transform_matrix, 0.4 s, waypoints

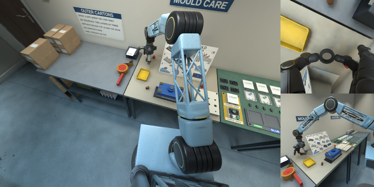R 853 253 38, 1 1 -100, 98 18 1, 43, tips 0 -35 158, 30 102 173, 0 31 160, -30 100 175. Base. Camera 8 213 788, 51 7 -86, 14 -99 0
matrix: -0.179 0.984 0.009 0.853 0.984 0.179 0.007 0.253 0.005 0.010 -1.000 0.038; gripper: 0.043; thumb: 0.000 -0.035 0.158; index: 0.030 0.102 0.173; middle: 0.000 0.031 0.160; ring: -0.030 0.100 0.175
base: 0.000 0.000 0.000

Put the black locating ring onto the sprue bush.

matrix: -0.179 0.984 0.004 0.779 0.984 0.179 0.006 0.206 0.005 0.005 -1.000 0.075; gripper: 0.028; thumb: 0.000 -0.031 0.156; index: 0.030 0.099 0.175; middle: 0.000 0.024 0.158; ring: -0.030 0.095 0.176
